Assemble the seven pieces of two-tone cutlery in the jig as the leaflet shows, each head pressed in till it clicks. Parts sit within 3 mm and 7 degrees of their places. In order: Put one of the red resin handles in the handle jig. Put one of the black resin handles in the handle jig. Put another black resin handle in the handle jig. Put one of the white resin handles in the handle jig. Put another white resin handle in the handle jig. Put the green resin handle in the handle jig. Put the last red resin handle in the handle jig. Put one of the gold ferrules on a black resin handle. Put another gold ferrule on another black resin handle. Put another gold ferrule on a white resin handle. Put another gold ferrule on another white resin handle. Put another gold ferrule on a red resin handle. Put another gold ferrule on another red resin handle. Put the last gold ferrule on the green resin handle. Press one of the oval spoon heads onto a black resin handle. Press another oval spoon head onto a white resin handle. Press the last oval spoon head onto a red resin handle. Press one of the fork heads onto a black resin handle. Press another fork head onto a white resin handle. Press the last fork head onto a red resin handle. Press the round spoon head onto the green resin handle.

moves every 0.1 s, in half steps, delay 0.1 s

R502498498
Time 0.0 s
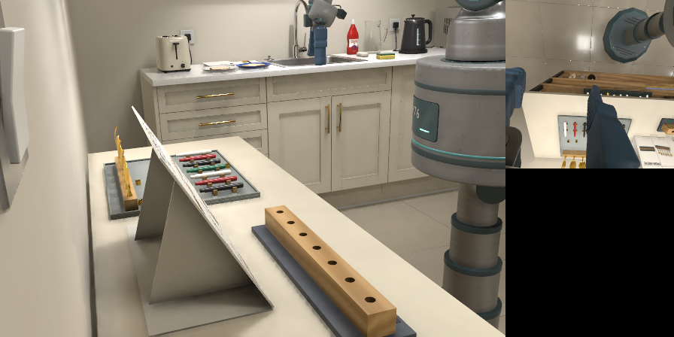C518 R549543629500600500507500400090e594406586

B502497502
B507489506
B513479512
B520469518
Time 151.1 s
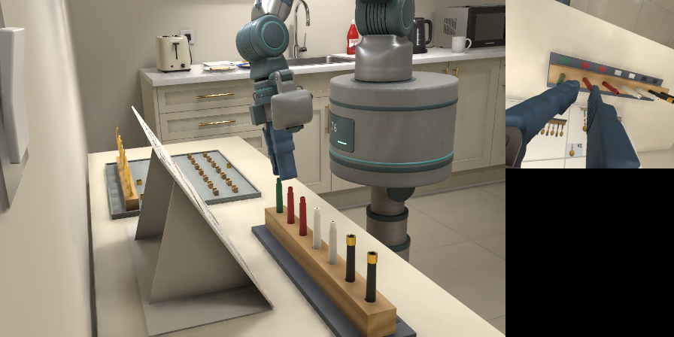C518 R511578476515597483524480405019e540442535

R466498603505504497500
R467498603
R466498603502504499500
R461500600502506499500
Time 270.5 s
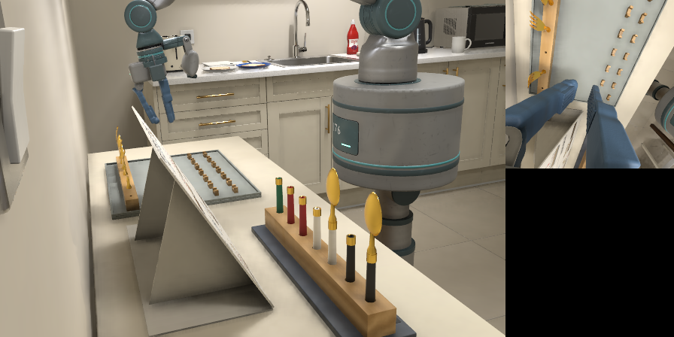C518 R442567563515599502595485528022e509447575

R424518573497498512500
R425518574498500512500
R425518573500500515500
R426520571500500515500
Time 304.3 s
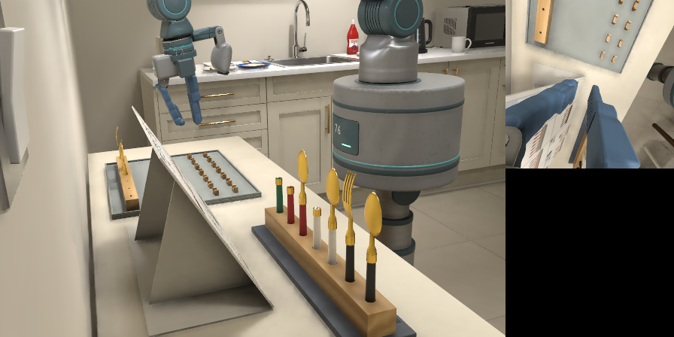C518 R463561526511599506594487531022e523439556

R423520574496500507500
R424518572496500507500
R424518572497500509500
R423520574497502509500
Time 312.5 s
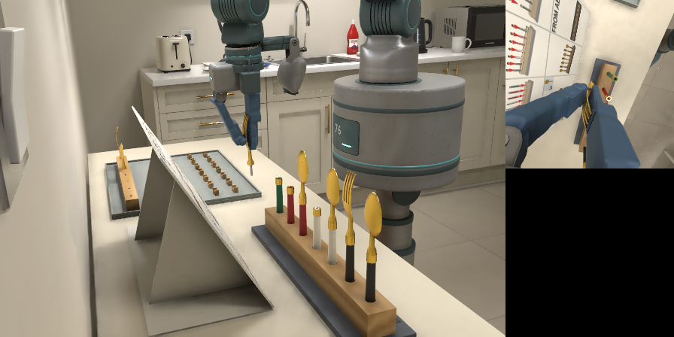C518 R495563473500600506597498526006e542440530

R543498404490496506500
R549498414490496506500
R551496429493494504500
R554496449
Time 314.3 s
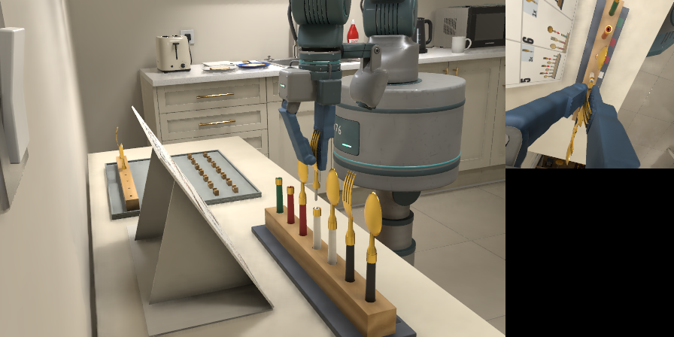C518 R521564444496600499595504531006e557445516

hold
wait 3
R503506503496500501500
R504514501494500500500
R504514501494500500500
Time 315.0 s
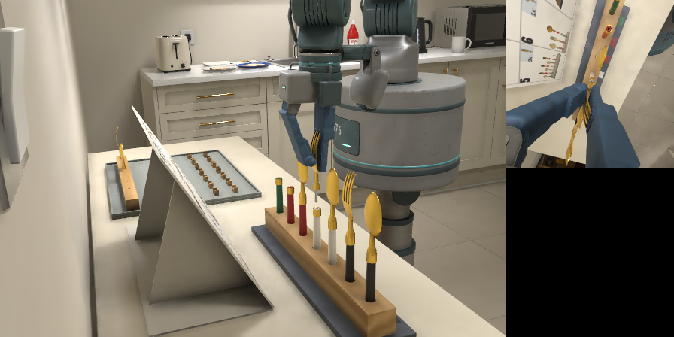C518 R522565444496600497595505531006e557444516

R503512503
R501508503
R501506503
R501502503
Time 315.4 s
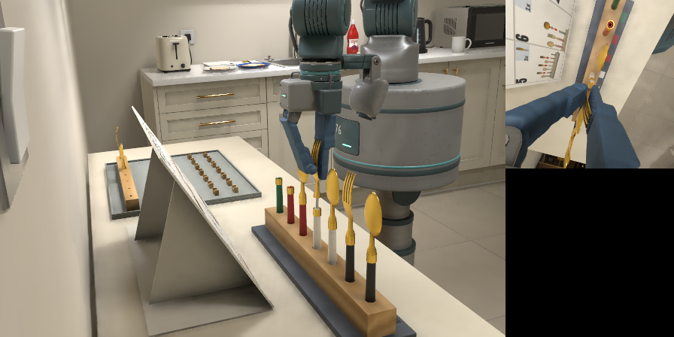C518 R522568444496600495595506531006e556445516

hold
hold
R501506503
R501514503
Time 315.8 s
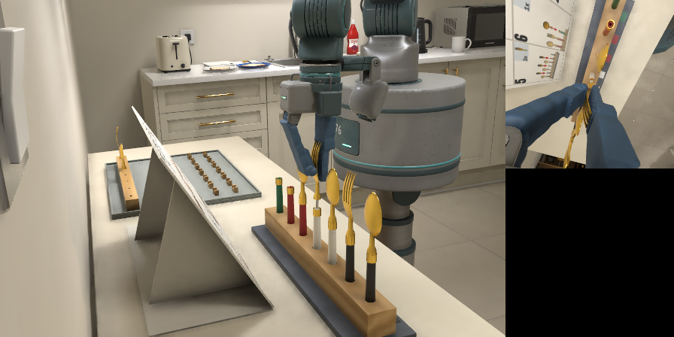C518 R522569444496600495595506530006e556445516

R501520503
R501526503
R501526503
R503530505
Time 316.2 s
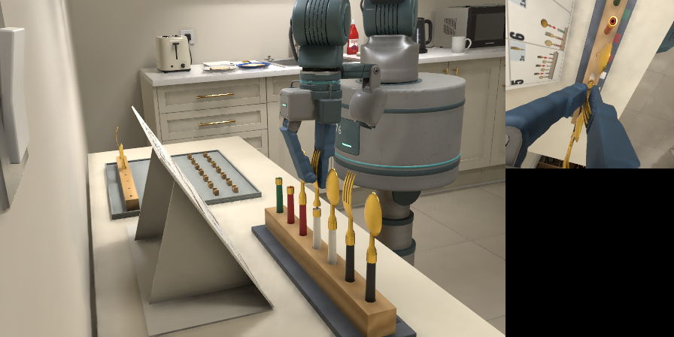C518 R522572444496600495595506530006e556447514

hold
hold
R503512505
R503504505
R503496505
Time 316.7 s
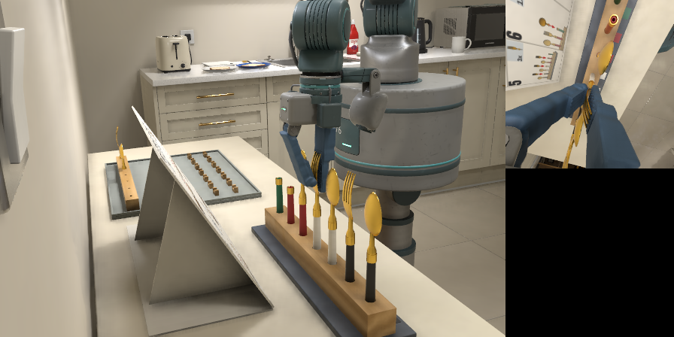C518 R522573444496600495595506530006e555448514

R503490505
R503488505
hold
hold
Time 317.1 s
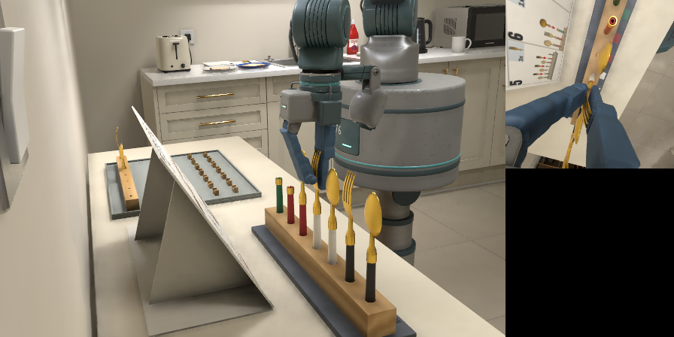C518 R522572444496600495595506530006e556447514

hold
R501502503
R501506504
R501504504
hold
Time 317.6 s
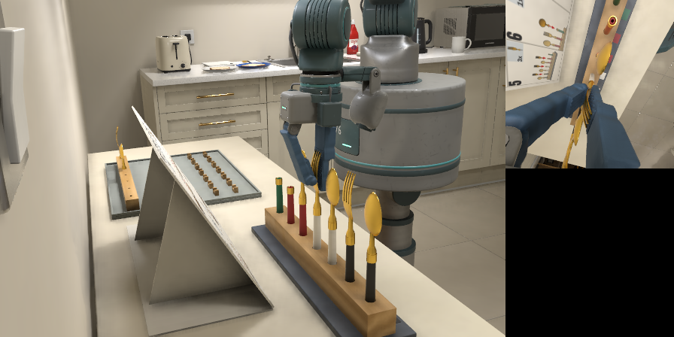C518 R522573444496600495595506531006e555448514

hold
R501500503502500501516
hold
hold
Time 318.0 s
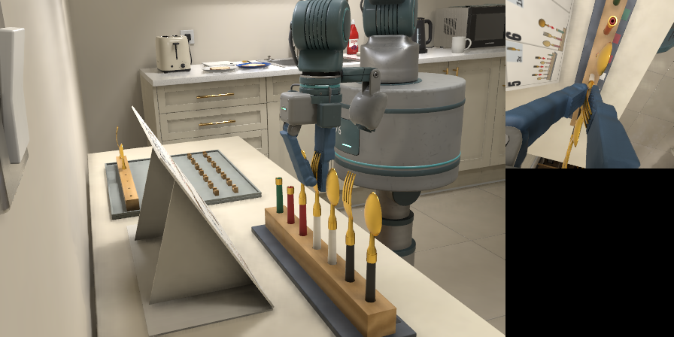C518 R522573444496600495595506531006e555448514

hold
hold
hold
hold
hold
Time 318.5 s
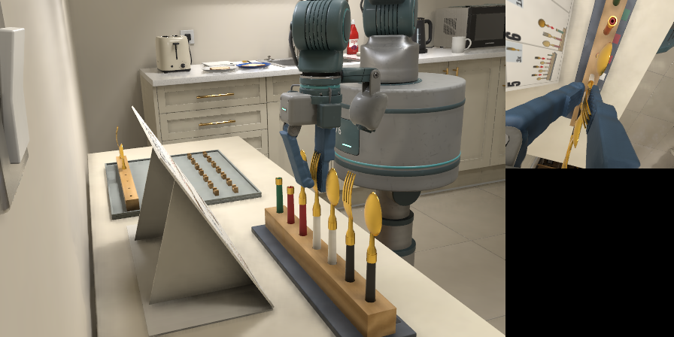C518 R522574444496600496595505531020e555448514

R503488503
R507476504
R507456504
R505434504
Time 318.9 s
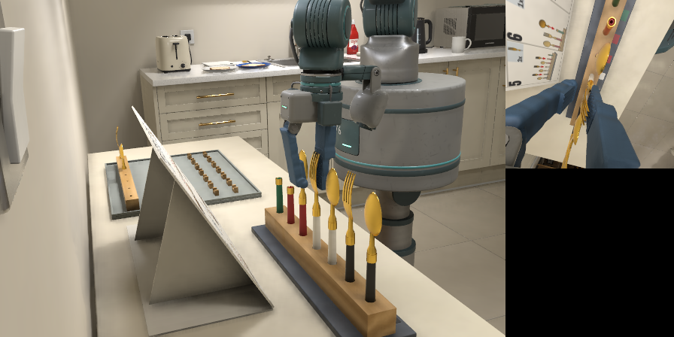C518 R522572444496600496595506531022e556447515

R503426503
R502436507
R492456518
R476476534
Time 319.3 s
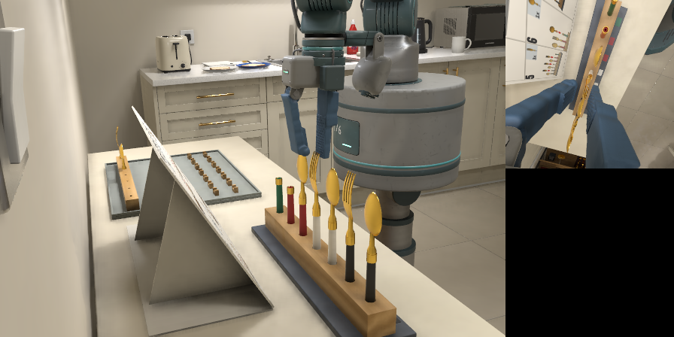C518 R523558445495600496595506531022e558440520

R463490557503504497500
R448498578506506496500
R441506589508506496500
R440508591509506497500
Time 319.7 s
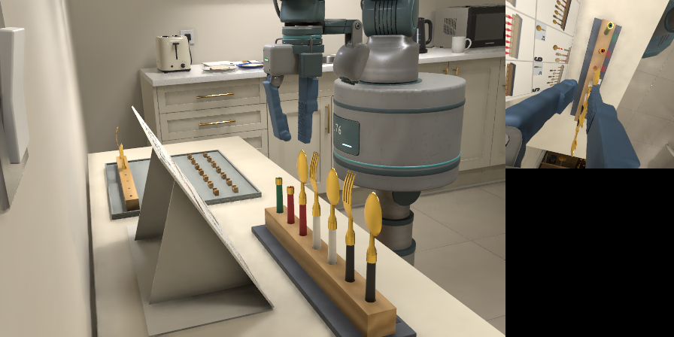C518 R515555456497600498596503528022e555436526

R441508589509504496500
R440508589508504494500
R439508589506504493500
R440508590505502495500
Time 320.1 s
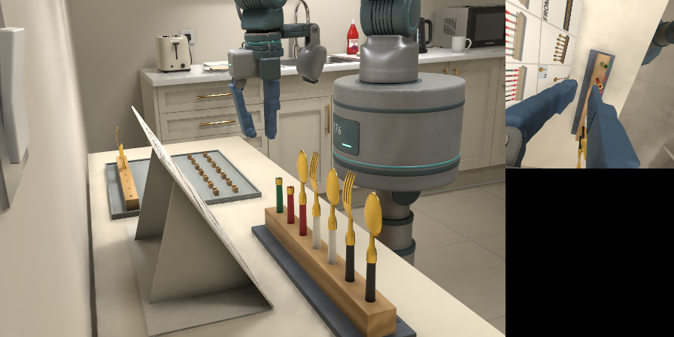C518 R501558475501600503597498525022e546435533

R442508591505502495500
R440506590505502495500
R439508588503502495500
R439508588503500495500
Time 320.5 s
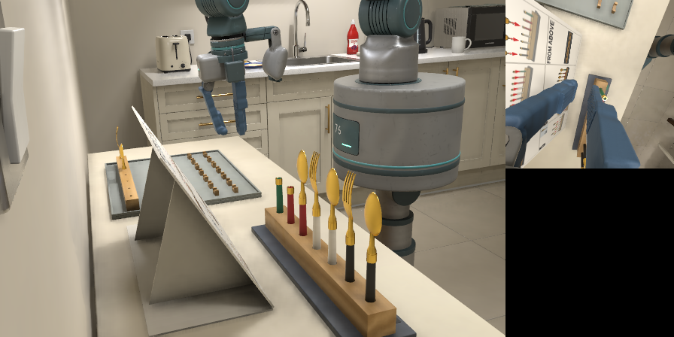C518 R486560497507600507597492523022e535435542

R442508589501500494500
R441508589501500496500
R439508588501500496500
R440508586499500496500
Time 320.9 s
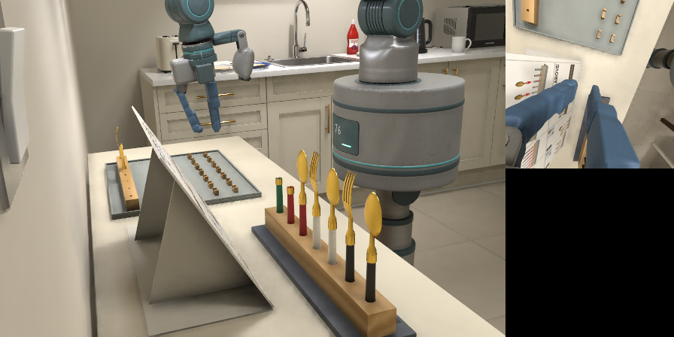C518 R474563514511599507597488523022e528437549

R440508586499498498500
R439508588498498500500
R439508588496498499500
R438508587496498499500
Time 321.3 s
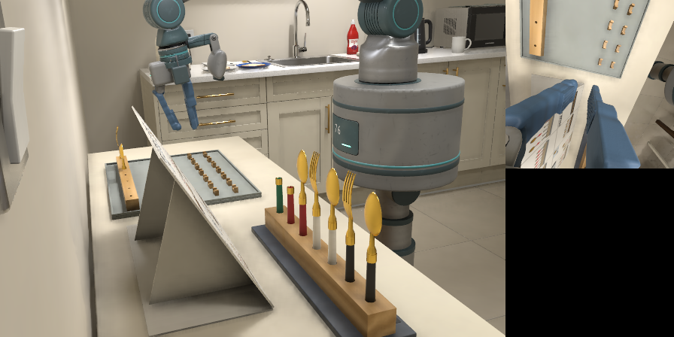C518 R460565533514599506596485524022e519441558

R438510587498498501500
R438510585497498503500
R440508585497498503500
R439508587497496503500
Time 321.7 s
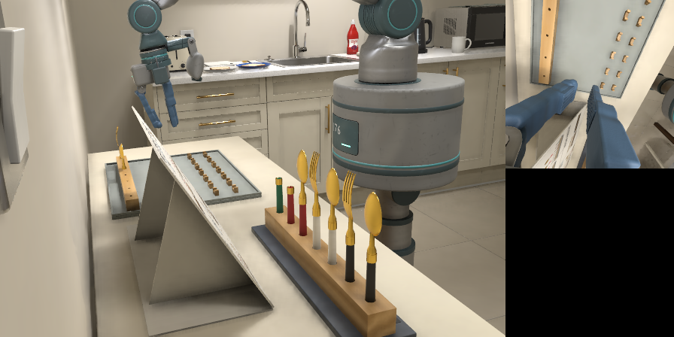C518 R446567552514599503595486526022e511446569

R439510587496496505500
R436510584498498508500
R438508584498498508500
R439508586498498508500
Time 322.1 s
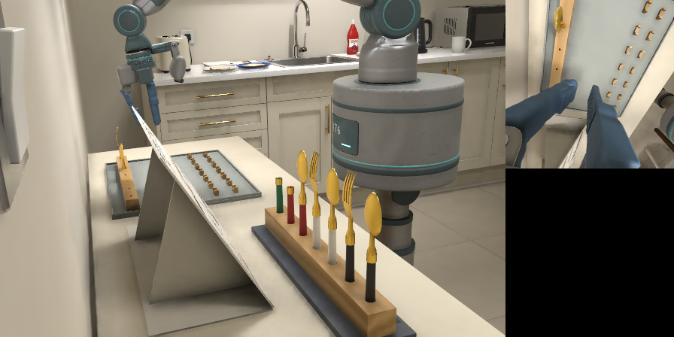C518 R432570571511599500595489529022e504453579

R438508586499500510500
R436508585500500513500
R437508583500500513500
R438510584500500513500
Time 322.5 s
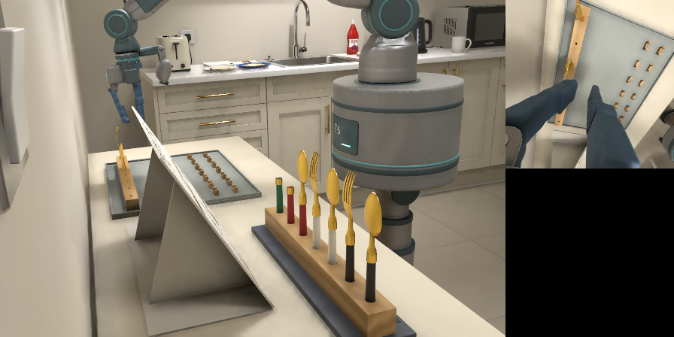C518 R418572590505600498595495530022e499462590

R443510576502502513500
R450508566
R459508552500500506500
R470508543501500504500
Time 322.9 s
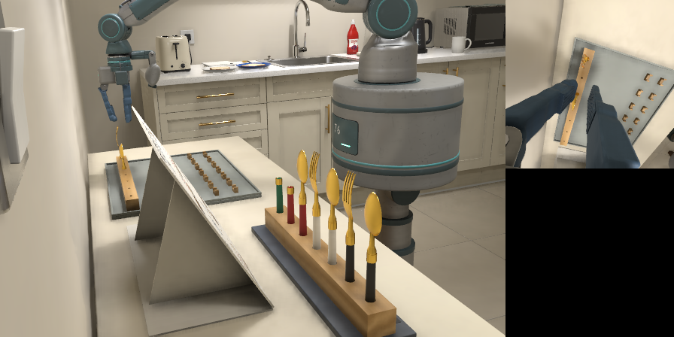C518 R405575607499600499596502529022e494474599

R480506530
R488506517
R495506509
hold
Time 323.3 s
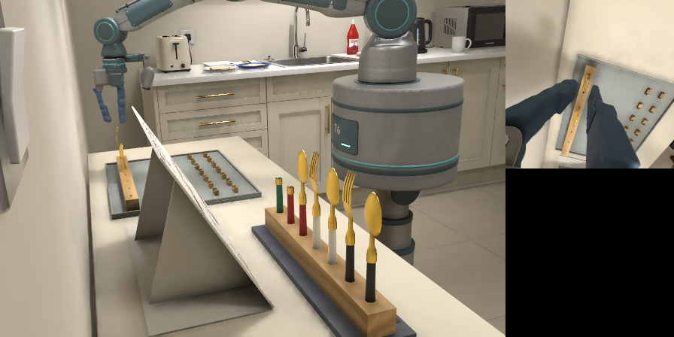C518 R399577615497600499596503529022e492484603

hold
hold
hold
hold
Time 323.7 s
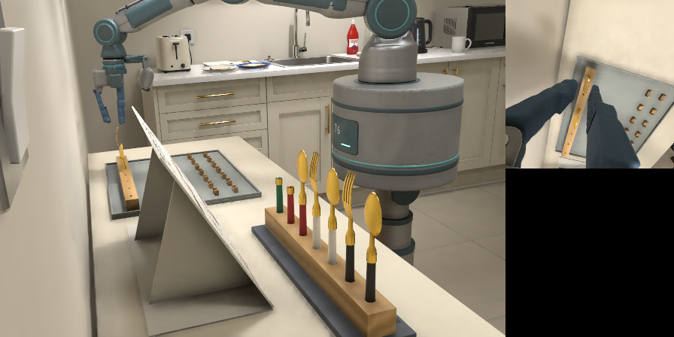C518 R399577615497600499596503529022e492485603

R503496497
R504496495
hold
R505498497
hold
